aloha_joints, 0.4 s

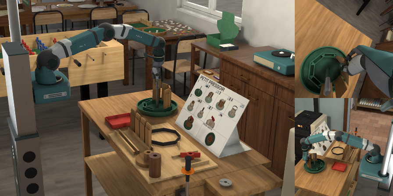R joints -9 66 48 66 -67, 693 76 998, -15 -58 -80, 19 77 -60, 0, tips 16 52 116, 16 77 108, 5 41 64. Torso joints 755. Base. Camera -367 -2143 1882, 38 85 -37, 91 -41 0
[-0.158, 1.156, 0.829, 1.159, -1.167, 0.00, 0.016, 0.052, 0.116, 0.016, 0.077, 0.108, 0.005, 0.041, 0.064, 0.755, 0.000, 0.000, 0.000]

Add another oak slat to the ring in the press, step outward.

[-0.158, 1.173, 0.828, 1.144, -1.167, 0.00, 0.018, 0.060, 0.110, 0.016, 0.073, 0.108, 0.005, 0.041, 0.065, 0.755, 0.000, 0.000, 0.000]
